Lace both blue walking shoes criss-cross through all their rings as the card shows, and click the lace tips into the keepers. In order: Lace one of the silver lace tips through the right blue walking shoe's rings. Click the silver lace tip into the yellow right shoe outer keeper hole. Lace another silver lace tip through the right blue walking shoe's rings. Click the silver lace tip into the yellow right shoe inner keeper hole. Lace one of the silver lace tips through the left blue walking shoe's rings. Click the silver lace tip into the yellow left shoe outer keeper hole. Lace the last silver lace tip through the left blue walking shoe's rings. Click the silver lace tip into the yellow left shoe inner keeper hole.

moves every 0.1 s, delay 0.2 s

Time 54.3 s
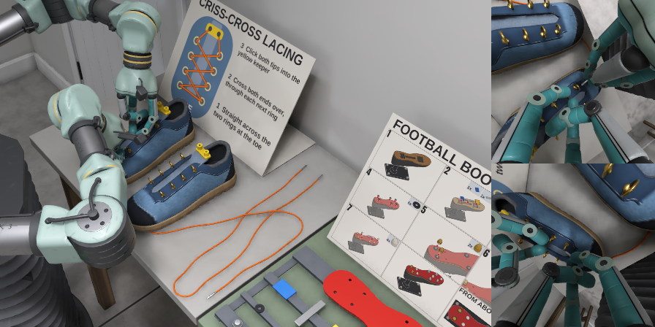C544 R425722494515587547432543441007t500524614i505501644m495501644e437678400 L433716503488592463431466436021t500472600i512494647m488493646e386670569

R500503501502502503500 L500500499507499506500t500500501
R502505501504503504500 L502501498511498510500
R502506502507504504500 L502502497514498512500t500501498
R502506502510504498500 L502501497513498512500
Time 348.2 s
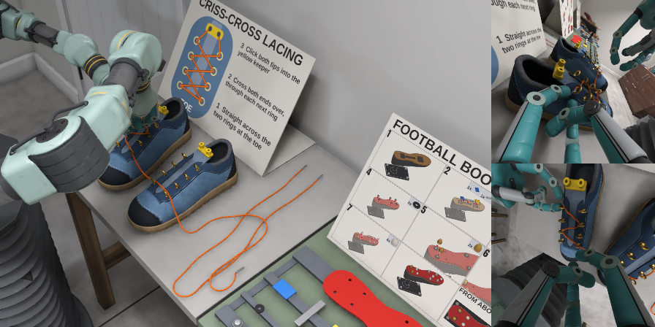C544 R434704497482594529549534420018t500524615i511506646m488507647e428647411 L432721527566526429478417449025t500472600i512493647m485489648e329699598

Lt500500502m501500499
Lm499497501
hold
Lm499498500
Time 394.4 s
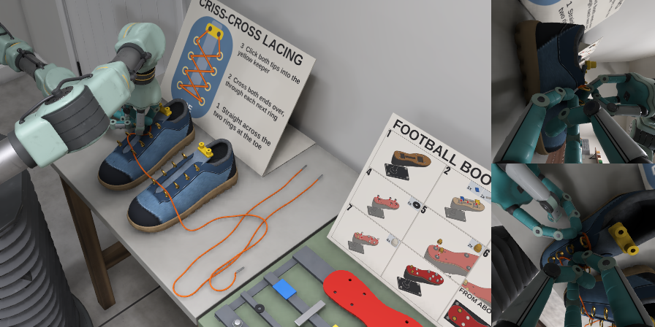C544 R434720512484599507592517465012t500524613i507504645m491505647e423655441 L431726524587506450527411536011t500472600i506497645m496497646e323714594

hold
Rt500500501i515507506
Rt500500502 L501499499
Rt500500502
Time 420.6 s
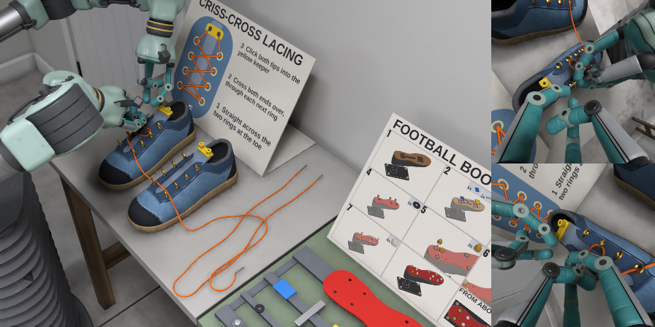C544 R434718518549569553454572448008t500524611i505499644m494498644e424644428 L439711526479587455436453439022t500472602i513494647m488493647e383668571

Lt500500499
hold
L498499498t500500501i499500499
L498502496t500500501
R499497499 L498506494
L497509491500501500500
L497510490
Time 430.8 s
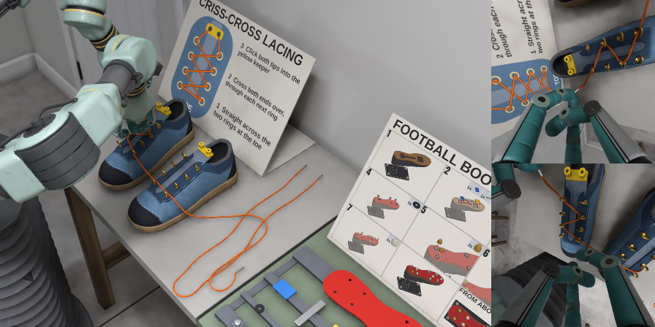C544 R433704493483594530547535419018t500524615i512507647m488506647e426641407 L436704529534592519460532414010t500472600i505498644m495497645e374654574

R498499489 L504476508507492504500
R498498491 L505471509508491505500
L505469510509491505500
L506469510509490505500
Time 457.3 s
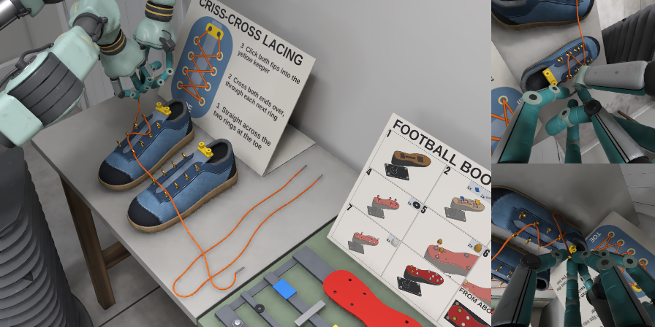C544 R436700523522594527556465575003t500483646i507502645m495501645e416636437 L439700527477592468446460426023t500472602i513492644m487492644e385654563

hold
hold
Rt500511499i492498495m505500496
Ri488498493m508500494
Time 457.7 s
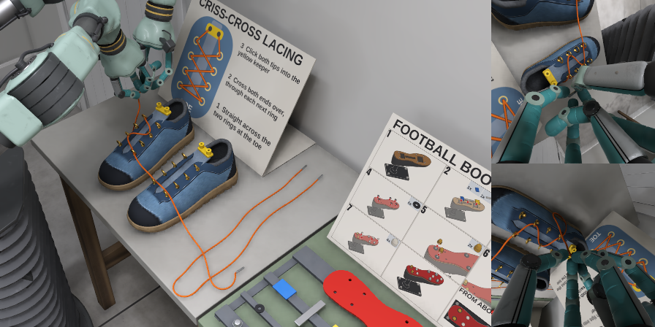C544 R436700523522594527556465575003t500483646i507502645m495501645e416636437 L439700527477592468446460426022t500472601i512492646m487493646e385654563

Ri485497491m509501494 Lt500500501
Ri483496489m513500492
Ri483495489m517498490 Lt500500502
Rm518499490
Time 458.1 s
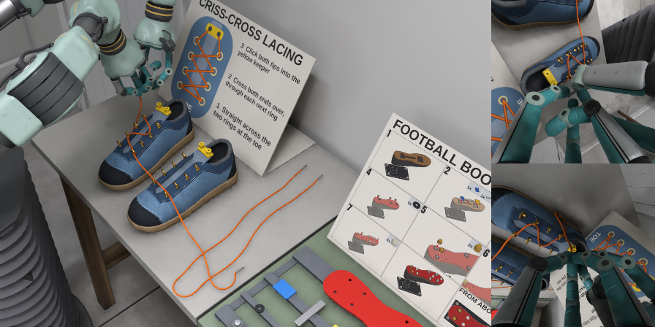C544 R436700523522594527557465575000t500491647i505503645m493503644e416636437 L439700527477592468446460426022t500472601i512493646m488493646e385654563

hold
hold
Lt500500498
hold
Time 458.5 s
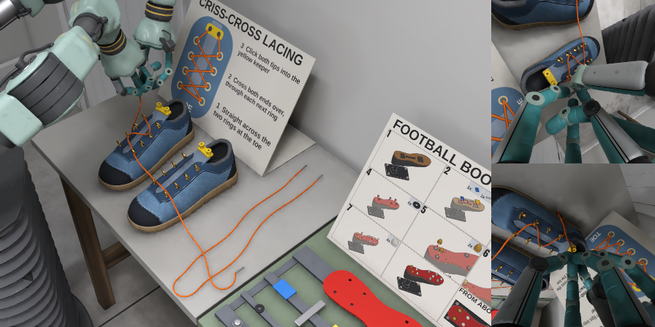C544 R436700523522594527556465575000t500492647i505504645m493503644e416636437 L439700527477592468446460426022t500472603i512493646m488493646e385654563

hold
hold
Lt500500501
hold
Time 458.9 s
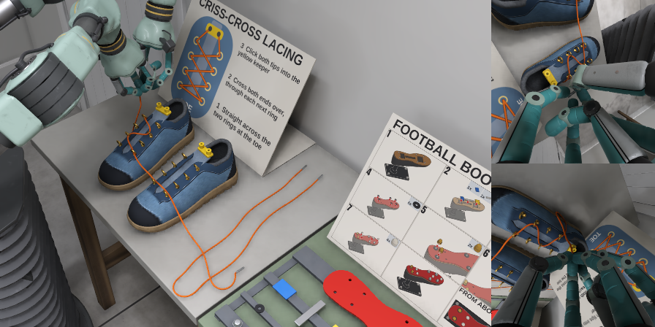C544 R436700523522594527556465575000t500492647i505504645m493503644e416636437 L439700527477592468446460426022t500472601i512493646m488493646e385654563

Lt500500502
L499498499t500500501
L500496501
L501494504500500499500
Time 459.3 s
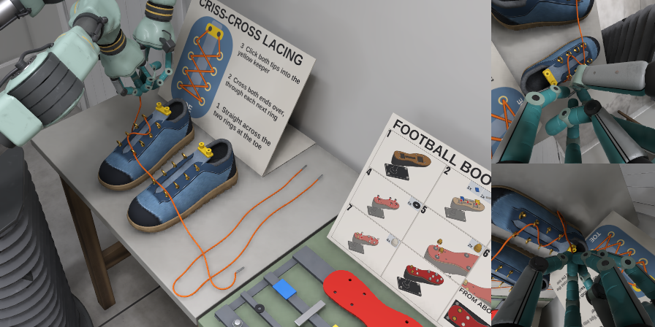C544 R436700523522594527556465575000t500492647i505504645m493503644e416636437 L439700527477592468446460426022t500472602i512493646m488493646e385654563

R499499499500501501500 L501491510500500498500t500500498
R499499499501502502500 L498489517500499496500
R500499499504505505500 L488490528500498492500
R501499499507510509500 L478493536499497488500
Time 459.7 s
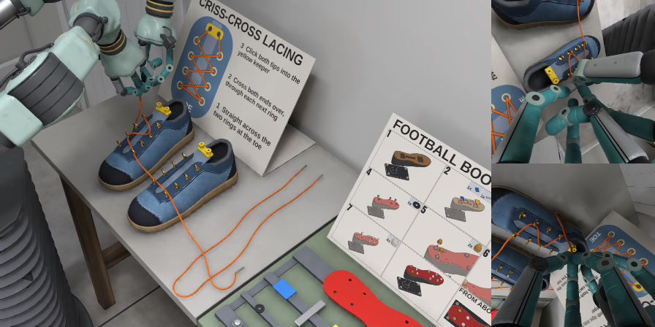C544 R436700523522594527557465575000t500492647i505504645m493503644e416636437 L440698529477592468446461426022t500472602i512493646m488493646e384653563

R503499498510515515500 L473496538499497486500t500500501
R503499499512518519500 L474497532499497487500
R504499498513520522500 L480498520500497490500t500500502
R505500498513521523500 L487500507500498491500e478513520
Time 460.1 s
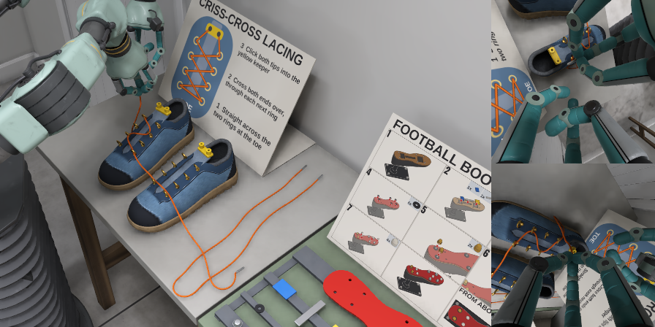C544 R436701523514594532569467564000t500492647i505504645m493503644e418639435 L434696541491594466443467424022t500472601i512493646m488493646e374653574

R505501498512521524500 L487505495500497488500
R505501499511521525500 L484510487500496482500
R505501499509520526500 L477516481500494476500t500500498
R504500500508519526500 L473519477499493471500
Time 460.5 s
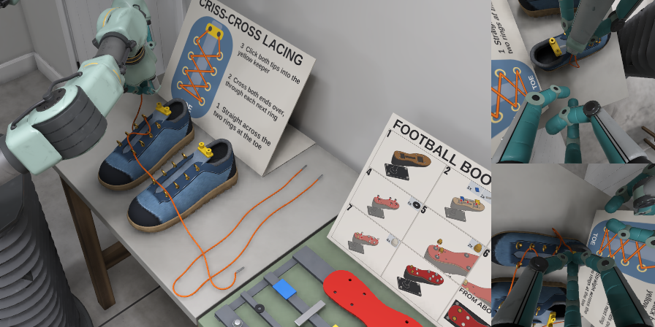C544 R438701523499590544589481541000t500492647i505504645m493503644e425646428 L430697544504594466442475423022t500472603i512493646m488493646e363657583

R505500499507519527500 L471521474499492469500
R505501499506518528500 L472520473499493470500
R506502498505518529500 L477515476499494476500t500500501
R506502499504517529500 L483510481499496483500
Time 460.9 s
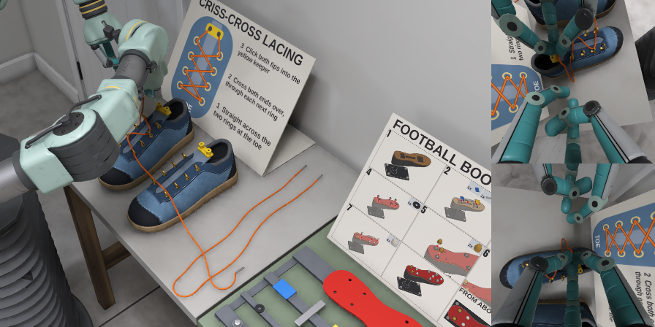C544 R439701524484582554598507519000t500492647i505504645m493503644e429654424 L422704538536588468444493418022t500472601i512493646m488493646e347668594

R507502499503516529500 L490504488499498490500t500500501
R506502500502515530500 Lt500500501
R506502500501514531500
R506503500500514531500
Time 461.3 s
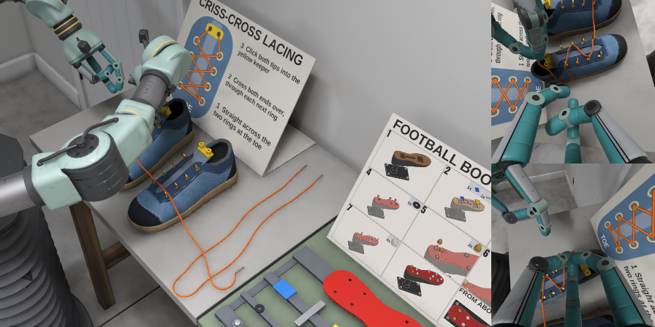C544 R441702524471573562594534503000t500492647i505504645m493503644e433663422 L418707532553579470447503415022t500472602i512493646m488493646e336675597

R505503500499512531500 Lt500500498
R505503499498511531500 L499499499
R505503499497510532500
R505503499496509532500
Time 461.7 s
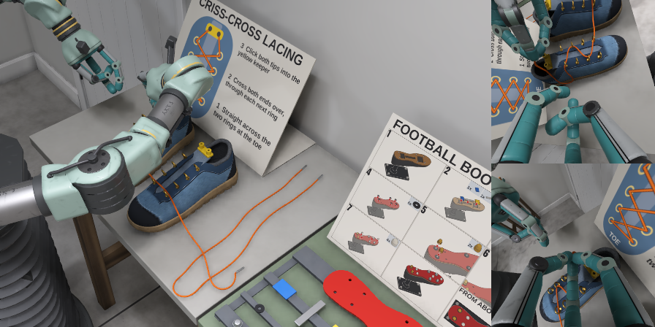C544 R443703525458560568575565489000t500492647i505504645m493503644e434672423 L417708532554578469447504415022t500472602i512493646m488493646e336675597

R505505500495508532500 Lt500500501
R504505500495507530500
R504504500496505524500 Lt500500502
R502503499497503517500
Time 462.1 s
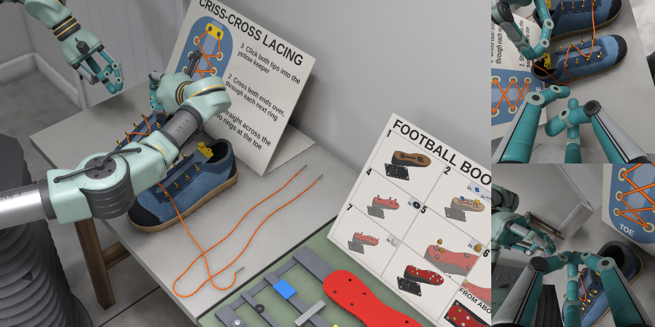C544 R445704525444543571541589478000t500492647i505504645m493503644e434680427 L417708532554578469447503415022t500472601i512493646m488493646e336675597

hold
R499500498499501504500
Lt500500498
hold
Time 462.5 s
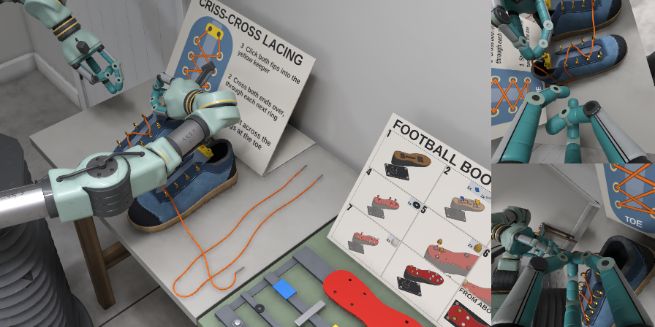C544 R446705525439534572523594474000t500492647i505504645m493503644e432685432 L417708532554578469447503415022t500472603i512493646m488493646e336675597

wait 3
Lt500500501
Lt500500502
hold
hold
R497501499
R497504499 Lt500500498
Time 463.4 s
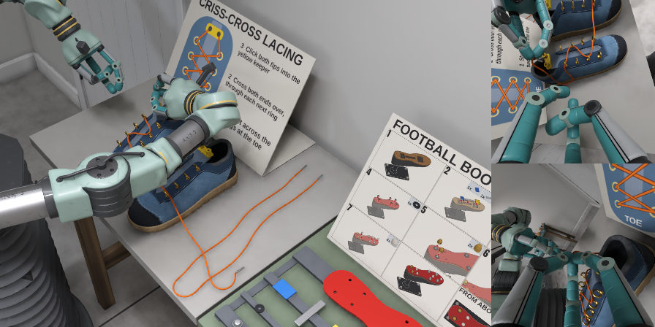C544 R446705525440534572522594474000t500492647i505504645m493503644e432685432 L417708532554578469447503415022t500472602i512493646m488493646e336675597

R497507500
R498507499
R498506499
R498504499
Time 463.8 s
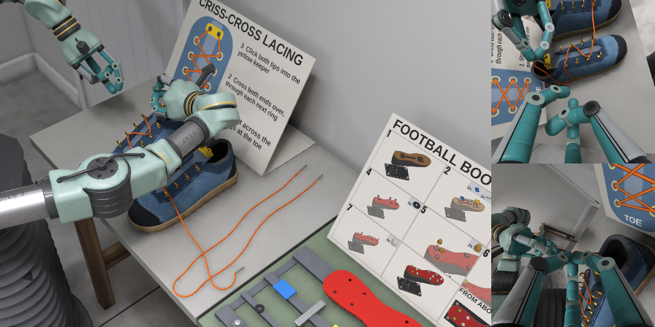C544 R446706526440534572522594474000t500492647i505504645m493503644e432686432 L417708532554578469447503415022t500472601i512493646m488493646e336675597

R498502499 Lt500500501
R498501498 Lt500500502
R498501498
hold
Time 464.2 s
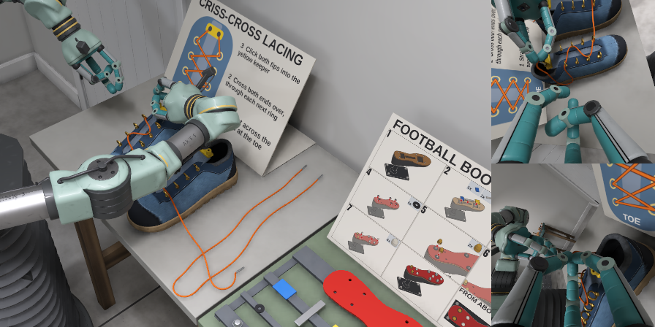C544 R446709526439534572521594474000t500491647i505503645m493503644e432687433 L417708532554578469447503415022t500472601i512493646m488493646e336675597

hold
Lt500500498
hold
hold
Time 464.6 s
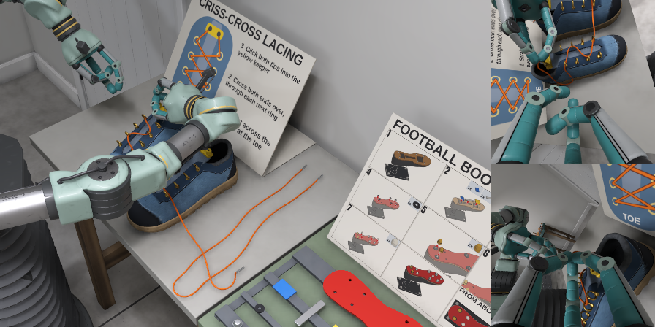C544 R446709526439534572521594474000t500491647i505503645m493503644e432687433 L417708532554578469447503415022t500472601i512493646m488493646e336675597

hold
R498502498
R498503498 Lt500500501
R498505498 Lt500500502
R499505499
R499505499
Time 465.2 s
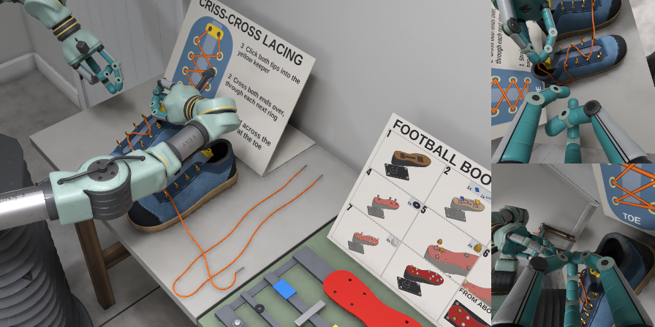C544 R445709526439534572521594474000t500491647i505502644m493502644e432687432 L417708532554578469447503415022t500471601i512493646m488493646e336675597

R499505499
R499506498 Lt500500498
R500506498
hold
